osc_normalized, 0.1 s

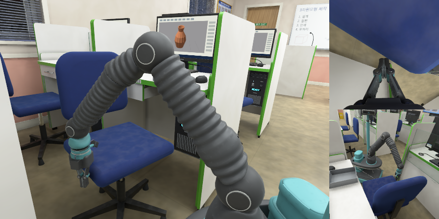R 527 -270 432, 0 0 -100, -95 30 0, 0. Camera 335 396 954, -16 -93 -32, -99 15 4

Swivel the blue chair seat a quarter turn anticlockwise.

[-0.114, 0.022, 0.002, 0.000, -0.001, -0.022, 1.00]
